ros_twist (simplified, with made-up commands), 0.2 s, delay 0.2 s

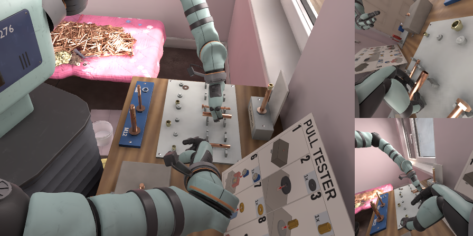R 437 95 176, -78 27 -57, 33 95 0, 21, tips 13 16 104, 13 62 106, 5 37 62. L 454 363 34, 29 11 -95, -36 93 0, 3, tips 15 -27 90, 16 -48 91, 6 -37 56. Base. Camera 576 -256 668, -27 64 -72, 90 43 4

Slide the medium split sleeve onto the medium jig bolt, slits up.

right_twist: {linear: {x: 0.000, y: 0.000, z: 0.000}, angular: {x: 0.00, y: 0.00, z: 0.00}}
right_gripper: {position: 0.021}
right_thumb: {thumb_x: 0.000, thumb_y: 0.000, thumb_z: 0.000}
right_index: {index_x: 0.000, index_y: 0.000, index_z: 0.000}
right_middle: {middle_x: 0.000, middle_y: 0.000, middle_z: 0.000}
left_twist: {linear: {x: 0.000, y: 0.000, z: 0.000}, angular: {x: 0.00, y: 0.00, z: 0.00}}
left_gripper: {position: 0.000}
left_thumb: {thumb_x: 0.000, thumb_y: 0.000, thumb_z: 0.000}
left_index: {index_x: 0.000, index_y: 0.000, index_z: 0.000}
left_middle: {middle_x: 0.000, middle_y: 0.000, middle_z: 0.000}
cmd_vel: {linear: {x: 0.000, y: 0.000}, angular: {z: 0.00}}
